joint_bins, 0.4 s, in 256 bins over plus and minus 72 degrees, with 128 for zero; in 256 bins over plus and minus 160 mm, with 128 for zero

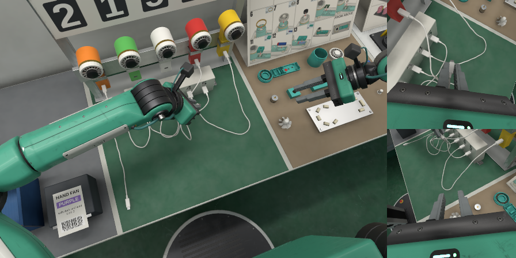R joints 103 91 -99 122 -53 56 -49, 470 -329 180, 26 72 -65, 94 -35 -1, 27. L joints 95 30 -95 110 -92 50 10, 556 -46 135, 19 -56 -81, -95 -32 0, 11. Torso joints 538. Base. Camera 253 84 766, 34 -15 -93, -34 -94 3

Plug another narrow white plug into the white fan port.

128 128 128 128 128 128 128 62 131 128 125 132 104 130 172 0 128 128 128 128
